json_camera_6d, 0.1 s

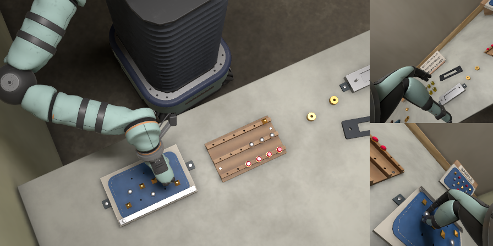R -48 132 1230, 0 24 97, 40 89 -22, 3, tips 14 27 105, 13 48 106, 6 38 53. L 426 -269 1068, 0 24 97, -54 -81 21, 81, tips 13 10 103, 18 -89 104, 3 -90 105. Base. Camera 1265, 0 -25 -97
{"right": {"position": [-0.048, 0.132, 1.230], "rotation": [0.916, -0.388, 0.099, 0.401, 0.889, -0.223], "gripper": 0.003, "thumb": [0.014, 0.027, 0.105], "index": [0.013, 0.048, 0.106], "middle": [0.006, 0.038, 0.053]}, "left": {"position": [0.426, -0.269, 1.068], "rotation": [-0.839, 0.528, -0.132, -0.544, -0.814, 0.205], "gripper": 0.081, "thumb": [0.013, 0.010, 0.103], "index": [0.018, -0.089, 0.104], "middle": [0.003, -0.090, 0.105]}, "base": [0.000, 0.000, 0.000]}

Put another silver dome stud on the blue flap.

{"right": {"position": [-0.049, 0.133, 1.234], "rotation": [0.916, -0.388, 0.099, 0.401, 0.889, -0.224], "gripper": 0.000, "thumb": [0.014, 0.039, 0.102], "index": [0.015, 0.037, 0.102], "middle": [0.006, 0.037, 0.053]}, "left": {"position": [0.426, -0.269, 1.068], "rotation": [-0.839, 0.527, -0.134, -0.544, -0.814, 0.205], "gripper": 0.081, "thumb": [0.013, 0.010, 0.103], "index": [0.018, -0.089, 0.104], "middle": [0.003, -0.090, 0.105]}, "base": [0.000, 0.000, 0.000]}
